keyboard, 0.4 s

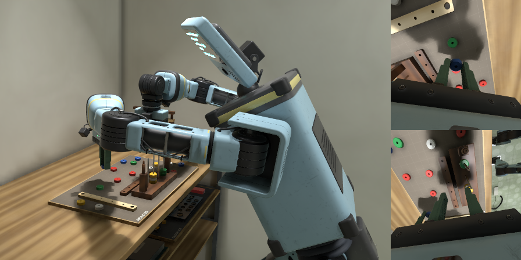R -139 404 1292, 0 100 0, 94 0 -35, 38. L -292 478 1240, -1 100 0, -60 0 80, 25. Base. Camera 573, 1 26 96, 100 -5 0

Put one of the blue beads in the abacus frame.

R> a27 f28 w79 L> d60 r30 w12 q11 x25
